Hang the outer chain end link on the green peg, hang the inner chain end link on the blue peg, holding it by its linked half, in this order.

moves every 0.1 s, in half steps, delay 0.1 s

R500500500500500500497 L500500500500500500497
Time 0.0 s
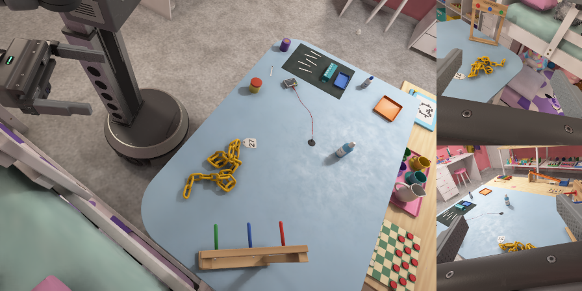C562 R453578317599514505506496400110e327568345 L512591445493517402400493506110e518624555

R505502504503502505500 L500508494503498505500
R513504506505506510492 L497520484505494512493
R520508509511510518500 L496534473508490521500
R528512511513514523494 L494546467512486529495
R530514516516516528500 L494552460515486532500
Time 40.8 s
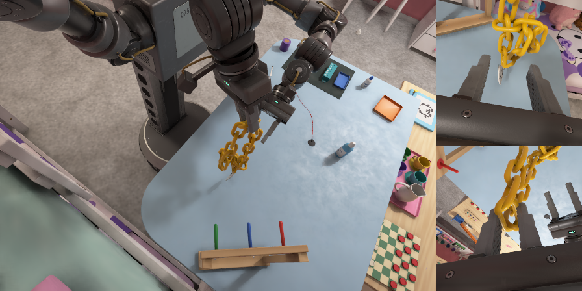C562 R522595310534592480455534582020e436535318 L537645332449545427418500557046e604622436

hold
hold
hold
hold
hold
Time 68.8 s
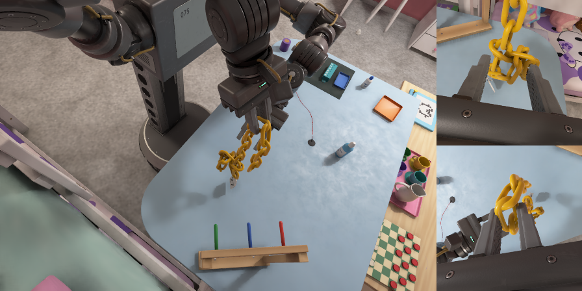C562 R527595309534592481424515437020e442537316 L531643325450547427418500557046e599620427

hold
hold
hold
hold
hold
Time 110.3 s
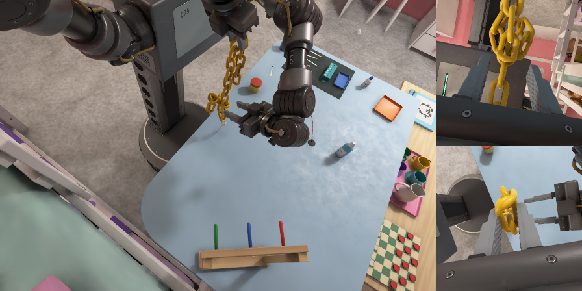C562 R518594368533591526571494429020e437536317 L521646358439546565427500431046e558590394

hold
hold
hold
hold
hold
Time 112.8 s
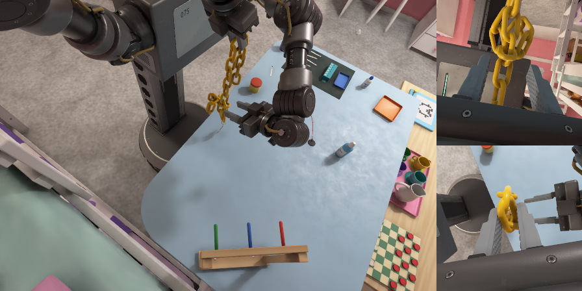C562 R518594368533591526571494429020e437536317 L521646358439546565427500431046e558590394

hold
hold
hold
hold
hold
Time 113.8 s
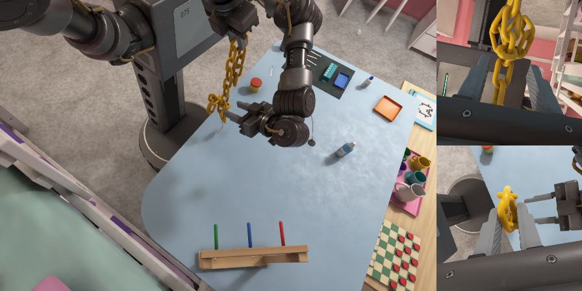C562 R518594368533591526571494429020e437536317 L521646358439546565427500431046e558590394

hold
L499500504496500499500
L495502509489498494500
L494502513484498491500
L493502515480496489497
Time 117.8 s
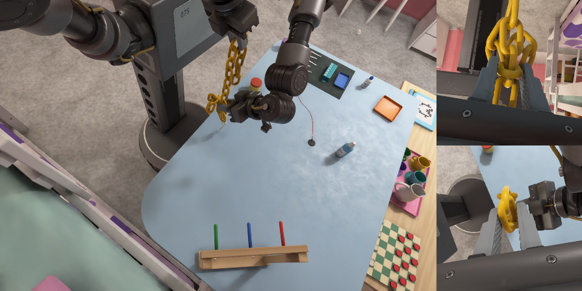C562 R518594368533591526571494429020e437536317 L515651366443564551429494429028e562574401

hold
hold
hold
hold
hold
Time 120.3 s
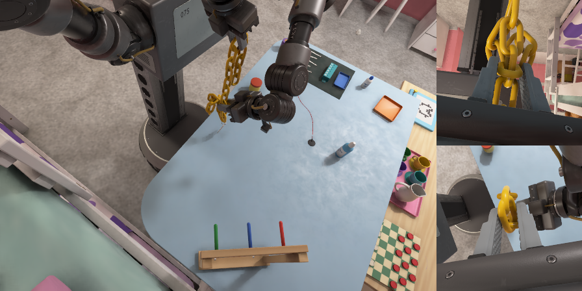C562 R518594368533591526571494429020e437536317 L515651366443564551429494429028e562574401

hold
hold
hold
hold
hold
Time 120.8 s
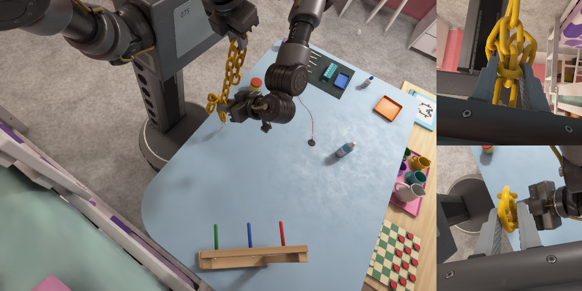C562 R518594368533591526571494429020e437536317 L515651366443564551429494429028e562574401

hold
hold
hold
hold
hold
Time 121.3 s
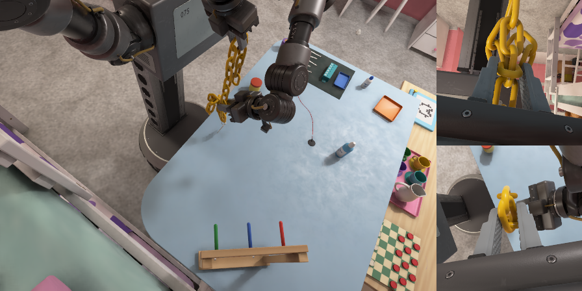C562 R518594368533591526571494429020e437536317 L515651366443564551429494429028e562574401

hold
hold
hold
hold
hold
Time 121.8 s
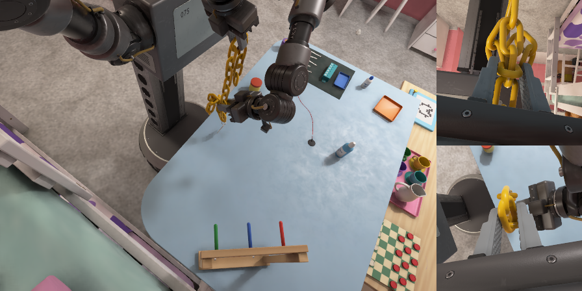C562 R518594368533591526571494429020e437536317 L515651366443564551429494429028e562574401

hold
hold
hold
hold
hold
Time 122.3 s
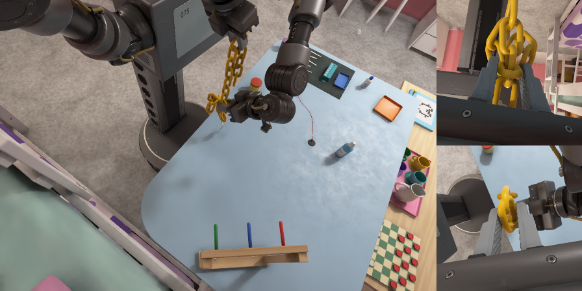C562 R518594368533591526571494429020e437536317 L515651366443564551429494429028e562574401

hold
hold
hold
hold
hold
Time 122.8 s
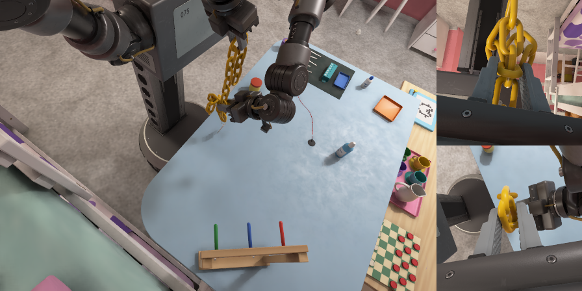C562 R518594368533591526571494429020e437536317 L515651366443564551429494429028e562574401

hold
hold
hold
hold
hold
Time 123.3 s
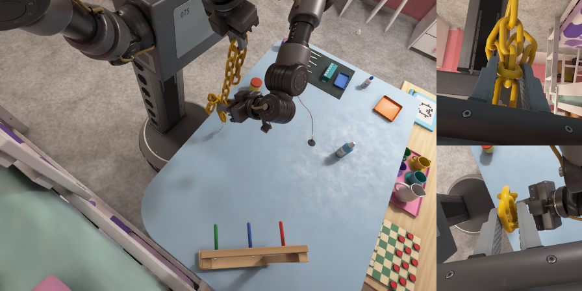C562 R518594368533591526571494429020e437536317 L515651366443564551429494429028e562574401

hold
hold
hold
hold
hold
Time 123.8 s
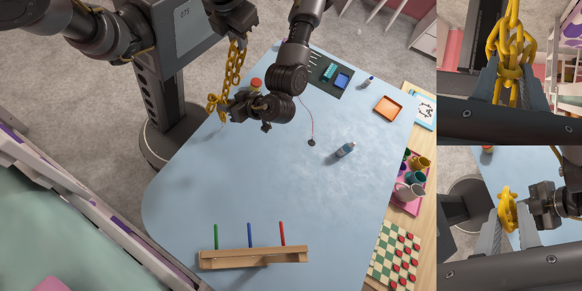C562 R518594368533591526571494429020e437536317 L515651366443564551429494429028e562574401

hold
hold
hold
hold
hold
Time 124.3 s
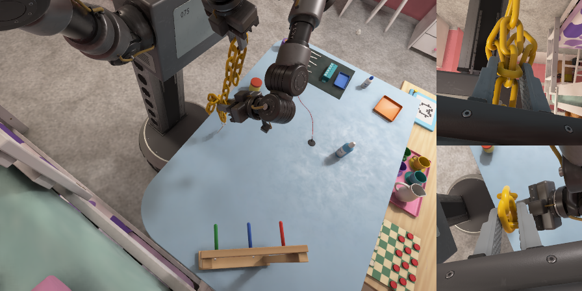C562 R518594368533591526571494429020e437536317 L515651366443564551429494429028e562574401

hold
hold
hold
hold
hold
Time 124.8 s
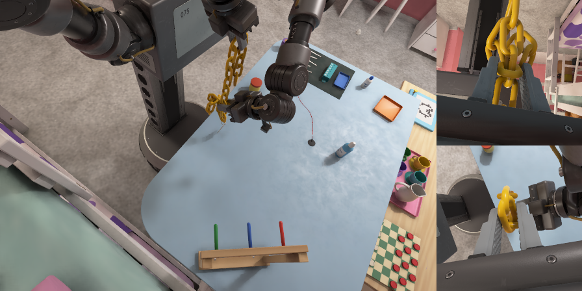C562 R518594368533591526571494429020e437536317 L515651366443564551429494429028e562574401

hold
hold
hold
R499506497
R499514496500502500500 L503500499
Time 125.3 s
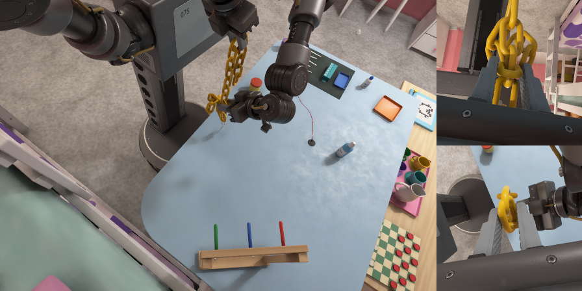C562 R518594368533591526571494429020e437536317 L515651366443564551429494429028e562574401

R499522491 L511500491492502498500
R499526489501502498500 L521498480482506496500
R497530489 L531496468470508494500
R497532489499500497500 L538496462465508493500
R499530489 L539496458463508492500
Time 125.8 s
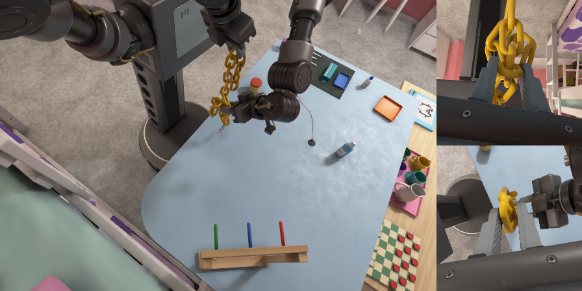C562 R518600365534590526570494429020e437539314 L519651361447572544426486434028e560569402

R501530490 L539498458463508492500
R499530489 L538498455461508491500
R497530489499502497500 L537500457461508491500e504478514
R499528489 L533502456463510492500e510486514
R499530491 L531504457463510492500e513492513
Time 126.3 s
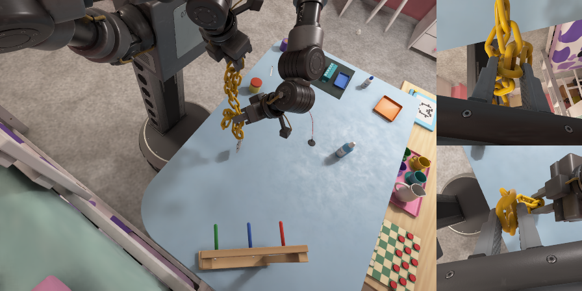C562 R518608362536590525569492428020e437541311 L529651350454587521421471447027e560563405

R499530489 L531506456461508491500e515492513
R499530489 L529506457461508491500e518494514
R499530491499500497500 L524508457463508492500e523500514
R499534491 L523510457463508492500e526506511
R499552485 L521512456461508491500e530510512
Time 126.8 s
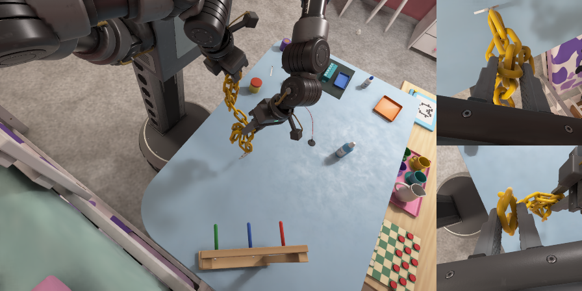C562 R517616360536590524569491428020e439545308 L536653339461592495415462464027e565563408

R499572479500502500500 L521512456461508491500e532514511
R497588476498502499500e526548464 L518514458463510492500e534522511
R497592476e528550465 L516514459465508493500e535526509
R496580480e523530480 L512512470472506495500e527522507
R496560486e515474520 L506506481482504498500e518514504
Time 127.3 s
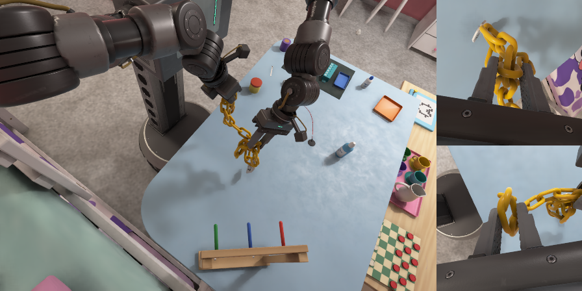C562 R517636355537590523569491428020e445555300 L540657328466589468410460484027e573568410

R497550489499500497500e519428557 L503502490488502498500e512510502
R499548485499502497500e526442550 L502502494490502497500e510510503
R497562478498502499500e532500504 L503500497
R493582470e528566454
R492594461499500502500e520598433
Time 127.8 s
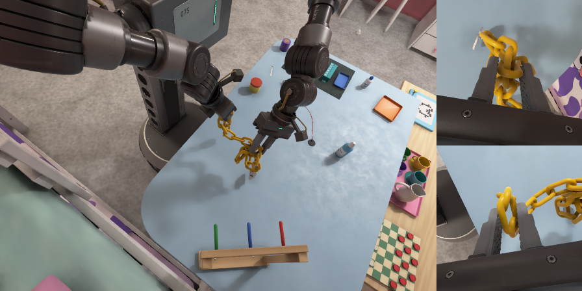C562 R516651351537590522568489428020e452551304 L541657326467586461409460489027e575570411

R490596459e514600439
R492594461497500501500e513588454
R490594465e512582464
R493592464497500501500e508580469
R491590463e501580471
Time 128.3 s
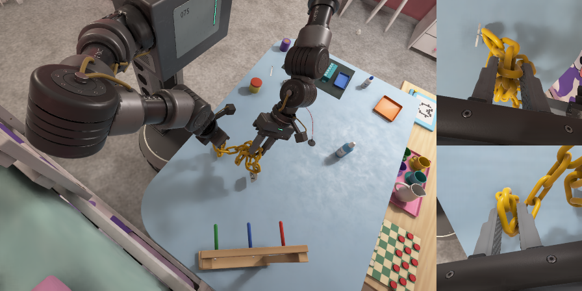C562 R514675341536591521569490428020e454574292 L541658326467586461409460489027e575570411

R492576472499502502500e501566477
R494554485
R496536494e512524495
R495528496499500504516e518508502
R495526496501500504500e516504501
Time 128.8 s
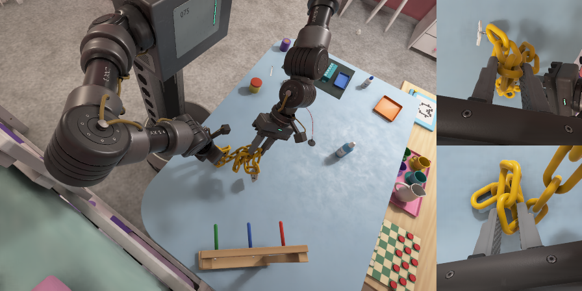C562 R513688336537591520568488428020e455583289 L541658326467586461409460489027e575570410

R497520497
hold
hold
hold
hold
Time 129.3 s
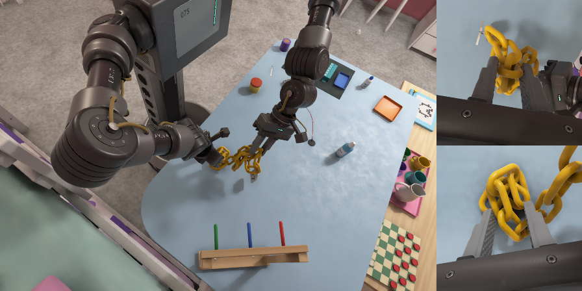C562 R513691336536591520569489428036e457584289 L541658325467586461409460489027e575570411

hold
hold
hold
hold
hold
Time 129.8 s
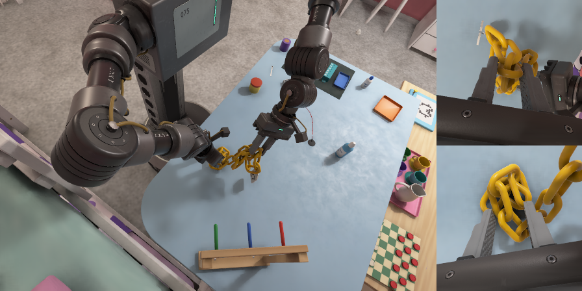C562 R513691336535591521569490428036e457584289 L541658325467586461409460489027e575570411

hold
hold
hold
hold
hold
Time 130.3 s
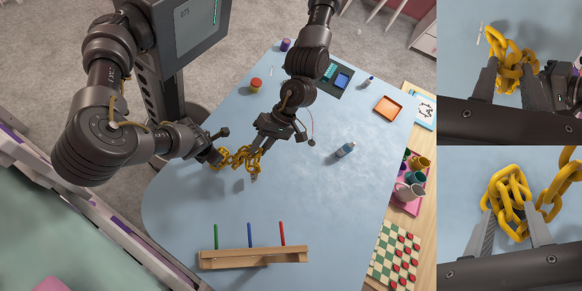C562 R513691336535591521569490428036e457584289 L541658325467586461409460489027e575570411

hold
hold
hold
hold
hold
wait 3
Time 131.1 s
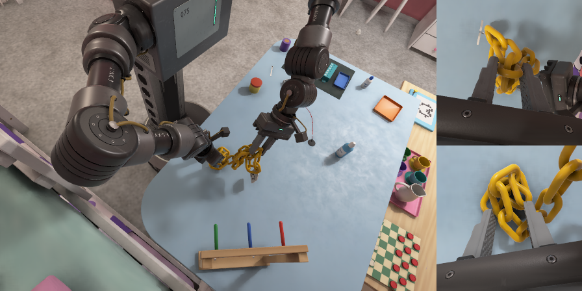C562 R513691336535591521569490428036e457584289 L541658325467586461409460489027e575570411

hold
hold
hold
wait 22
R500498500
R494486498
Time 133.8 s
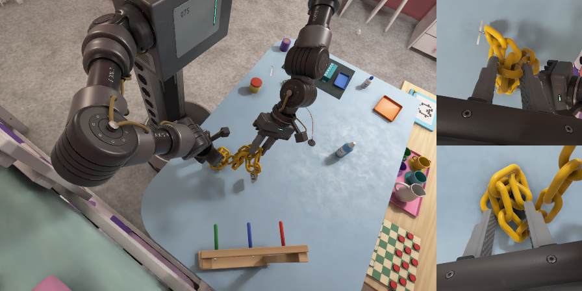C562 R513691336535591521569490428036e457584289 L541658325467586461409460489027e575570411

R489470496
R485452495
R487434496
R489416503
R494400511
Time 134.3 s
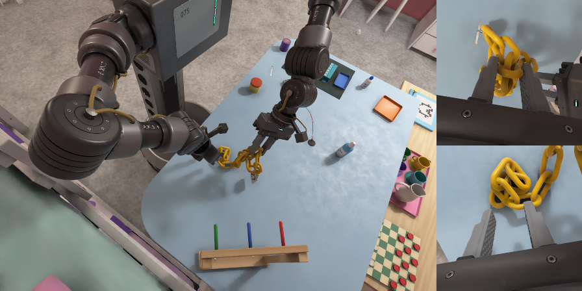C562 R510680334535591521569490428036e448573291 L541658325467586462409460489027e575570411

R496392518
R498390518
R496390518
R497392516498500499500 L499498497
R497392516 L497492491499500497500
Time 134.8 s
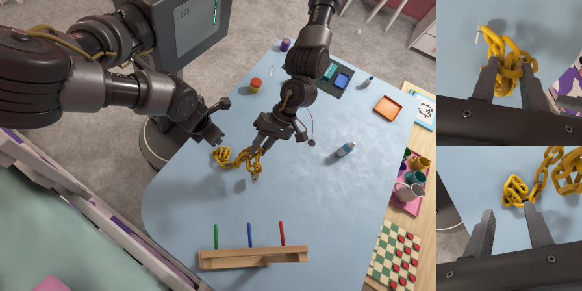C562 R509653338536591520568489428036e437552302 L541658325467586462409460489027e574570411

R496392518 L494484481497500495500
R496390518e442452548 L488474471498500493500
R497392516e447460548 L485468463497500491500e470498482
R497392516500500500500e451466547 L486466460497500491500
R499394516e455468546 L488468460497500491500
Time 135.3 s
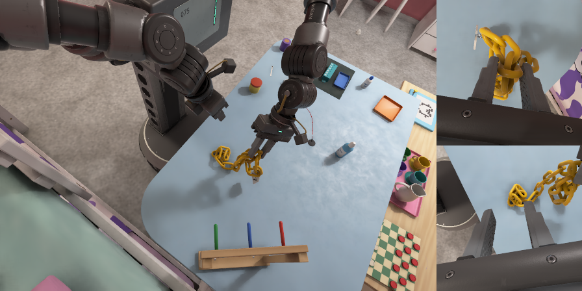C562 R508626342536591519568488428036e422539315 L539652319471587460407465490027e568569407

R499414515e467476536 L488468460497500491500
R499436510e479484527 L485468462497500489500
R499466504500500500500e489492513 L490472467497500491500
Re496498505 L494480475498500493500
L498490487
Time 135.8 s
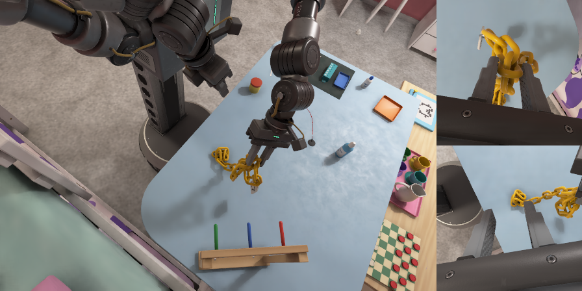C562 R507609345536591519568488428036e417536321 L536645310478588458404472491027e558567402

L499496496
hold
hold
hold
hold
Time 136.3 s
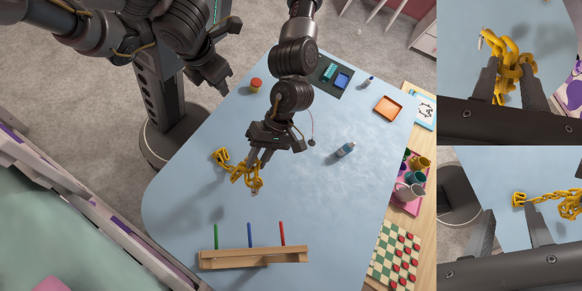C562 R508609345536591519568488428036e417536321 L535644308479588458404473491027e557567402

hold
hold
hold
hold
hold
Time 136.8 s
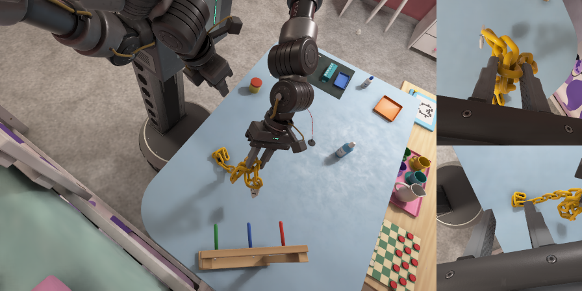C562 R508609345536591519568488428036e417536321 L535644308479588458404473491027e557567402

L501500503
L503498503 B500500499
R497500501 L503498503 B500500497
R496500501500502500500 B500500496
R494500498 L504500501500498500500 B500500495
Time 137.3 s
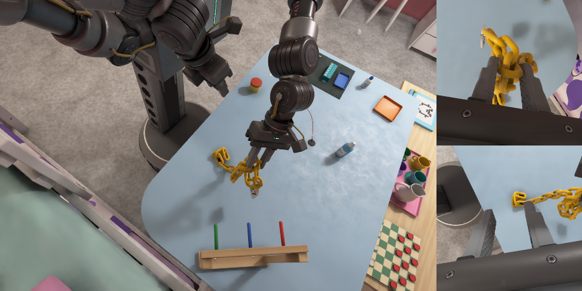C562 R507609345536591519568488427036e416536321 L535644309479588458404473491027e557567401

L506500502 B500500494
R496500499 L509498505500498500500 B500500492
L512498508500498500500 B500500491
R496498501500502500500 L514498509 B500500490
R496498501 L514500509500496500500 B500500490
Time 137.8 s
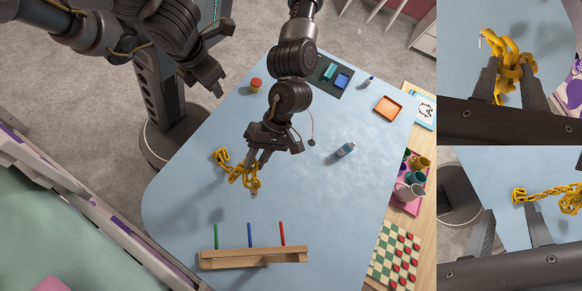C562 R504609343537591518565488425036e412536322 L534644308478588458404473492027e558566400

R496500499 L518500510 B500500488
R496502499 L520498511500496500500 B500500487
R496500499 L522498511500496500500 B500500486
R496500499499502502500 L523500514500494500500 B500500485
L527500515500494500500 B500500484
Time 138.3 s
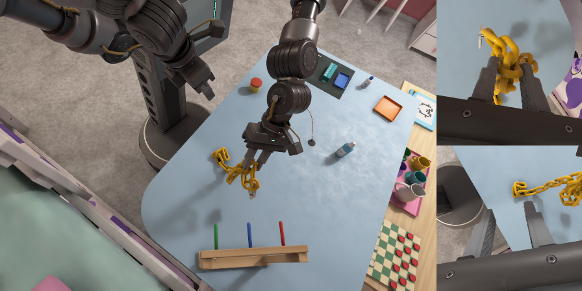C562 R498609341538591516561488422036e405537325 L533644307478588459404472493027e560565398

R497500501 L529498516500494500500 B500500483
R497498501 L530498516501494498500 B500500483
R496498499 L530498516501494498500 B500500482
R496500499 L532500517500494500500 B500500481
R496500499500502500500 L534500517500492500500 B500500480
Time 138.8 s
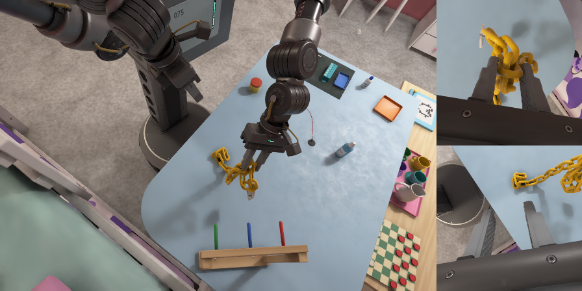C562 R491609339538591513555489418036e397537330 L532644307478588459404473494027e563563396

L536500518500492500500 B500500479
R497500501 L537498521500492500500 B500500478
R496500501 L539498521500492500500 B500500477
R496500501498502499500 L541498522500492500500 B500500477
L541498522500490500500 B500500477
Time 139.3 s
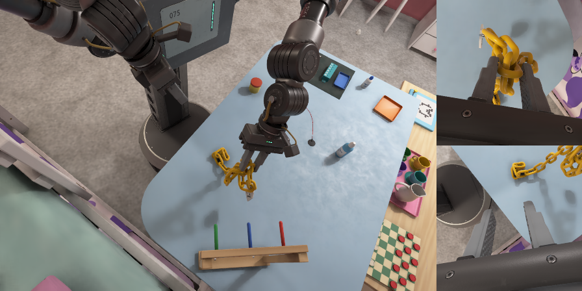C562 R482609337539591510548489413036e388537336 L531644306477588459404473494027e566562392

L543498523500490500500e526486523 B500500476
R500498500 L545498523500490500500 B500500476
R498500499 L545500523500492500500 B500500475
R496500499 L547500524500490500500 B500500475
L547500524500490500500 B500500474
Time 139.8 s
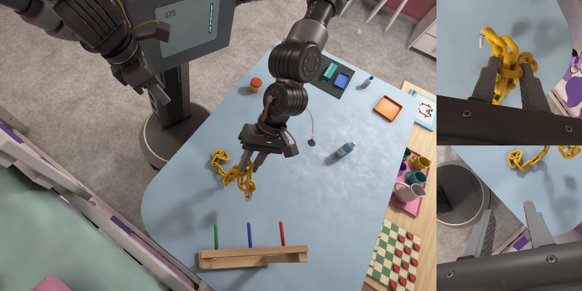C562 R473609336540591505539488409036e378537343 L530644306477588459404472495027e570559389

L547498524500490500500 B500500474
L546498526501490498500 B500500474
L548498526501490498500 B500500474
R499500502 L550500527500490500500 B500500474
L551500525500490500500e533490528 B500500474
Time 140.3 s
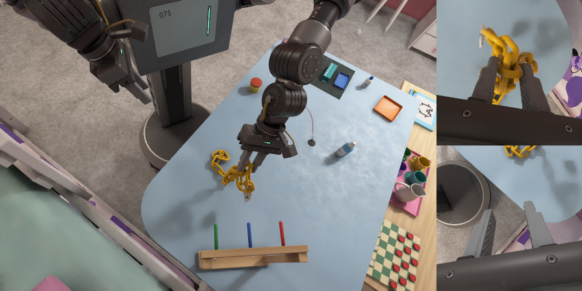C562 R463609336541591501531488406036e369537352 L530644306477588459404473495027e574558386

L551500525500488500500e531488529 B500500473
L549498524500488500500e531490529 B500500474
L548498526500490500500e533494528 B500500474
L551498525500490500500e534494530 B500500474
L550500527500490500500e533494528 B500500474
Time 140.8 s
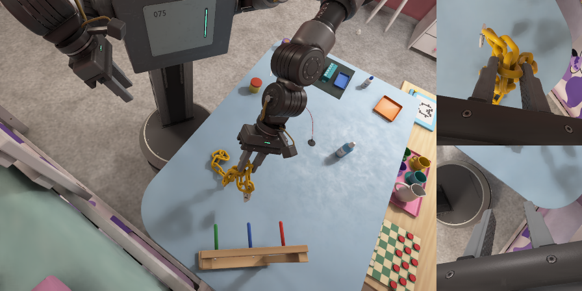C562 R453609337540591497521488403036e361537362 L530644306477588459404473495027e577556382

L550500527500490500500 B500500475
L549498524500490500500 B500500475
R502500501 L549500524500488500500 B500500476
L549500524501488498500 B500500476
L549500524501490498500 B500500477
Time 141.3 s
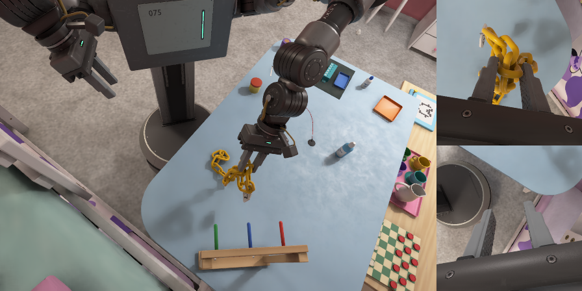C562 R444609339540591494513488402036e355537371 L530644306477588459404473495027e581555379

L544500525500492500500 B500500476
R500500500 L543498523500490500500 B500500477
R503500499 L543498523500490500500e525494527 B500500478
L543498523500490500500e524494529 B500500479
R504498499 L543500523500492500500e527496528 B500500480
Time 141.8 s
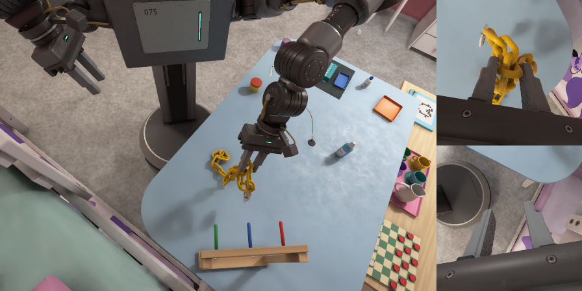C562 R436609341539591491504488401036e350537381 L531644306478588459404473494027e584554377

R504498501500498500500 L541500522500492500500 B500500480
L540500519500492500500 B500500481
L538500519502492501500 B500500482
R503500499 L536498518500492500500 B500500483
L534498519500492500500 B500500484
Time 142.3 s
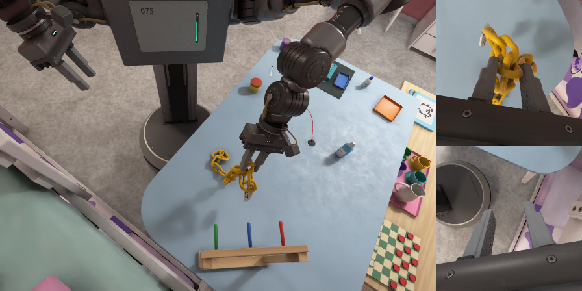C562 R429609343539591488498488401036e347537388 L532644306477588459404472494027e587554375

R504500499 L534500519500492500500 B500500484
R503500499500498500500 L532500517500494500500 B500500486
R503500499 L529498514500494500500 B500500487
R503500499 L527498513501494498500 B500500488
R504500499 L525500512501494498500e511494518 B500500488
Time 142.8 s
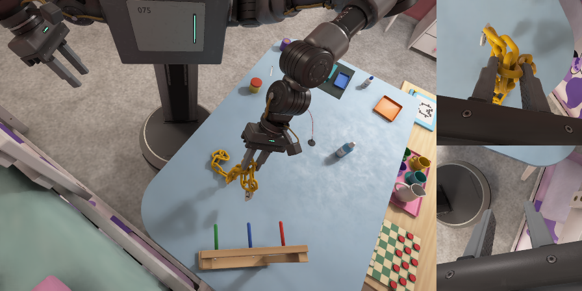C562 R425609345538591487494488401036e345536394 L533644307478588458404472493027e589555374

L523500514500494500500e511496516 B500500490
R504500499500498500500 L522498511 B500500491
L522498511500496500500 B500500492
R505500497 L518500510500496500500 B500500494
L516500509500496500500 B500500495
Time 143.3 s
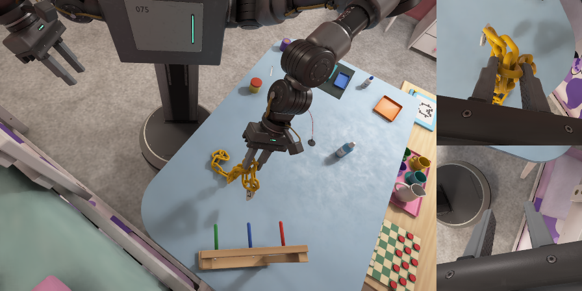C562 R423609346538591486491488401036e344536397 L534644308478588459404473492027e591555374

R504500499500498500500 L513498506500496500500 B500500496
L511498506 B500500496
R504500499 L507500504
L507500504
R503498497 L507500504500498500500
